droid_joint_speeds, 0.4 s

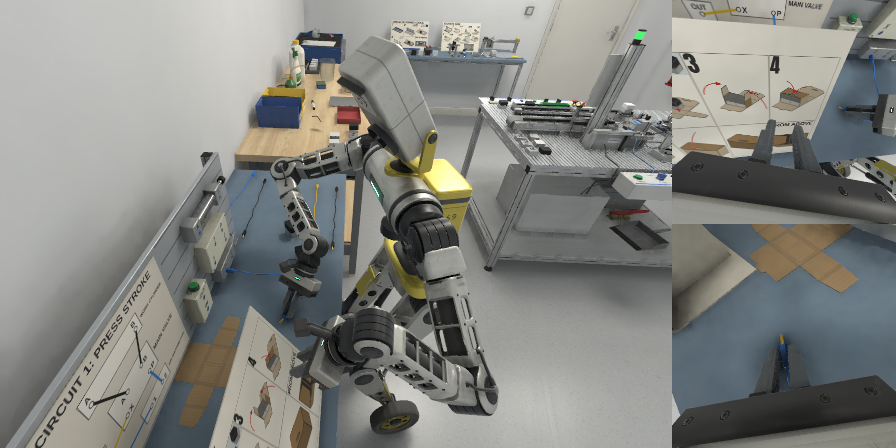R joints 74 12 -111 111 -157 59 79, 374 99 18, 47 46 -75, 70 -71 0, 13. L joints -7 53 42 128 -98 98 -10, 360 375 216, 54 -29 -79, -48 -88 0, 24. Torso joints 398. Base. Camera 374 718 834, -17 -76 -62, -98 20 2

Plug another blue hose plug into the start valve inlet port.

[0.13, 0.00, 0.06, 0.11, 0.14, 0.13, 0.06, 1.00, 0.00, 0.00, 0.00, 0.00, 0.00, 0.00, 0.00, 0.79, 0.000, 0.000, 0.000, 0.000]
